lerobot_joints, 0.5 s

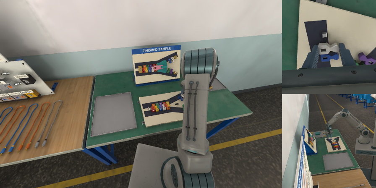R joints -13 40 -28 97 24 48 23, 593 -62 47, 0 0 -100, -75 -67 0, 43. Torso joints 510. Base. Head 12 49. Camera 0 166 669, 65 14 -75, 21 -98 0
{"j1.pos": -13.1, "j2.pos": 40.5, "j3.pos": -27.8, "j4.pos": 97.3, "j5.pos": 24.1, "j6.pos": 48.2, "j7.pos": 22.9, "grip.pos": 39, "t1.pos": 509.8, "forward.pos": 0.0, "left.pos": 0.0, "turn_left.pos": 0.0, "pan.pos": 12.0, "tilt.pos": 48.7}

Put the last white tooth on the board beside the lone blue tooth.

{"j1.pos": -12.7, "j2.pos": 41.4, "j3.pos": -27.2, "j4.pos": 97.6, "j5.pos": 24.6, "j6.pos": 47.1, "j7.pos": 22.6, "grip.pos": 30, "t1.pos": 509.9, "forward.pos": 0.0, "left.pos": 0.0, "turn_left.pos": 0.0, "pan.pos": 12.0, "tilt.pos": 48.7}
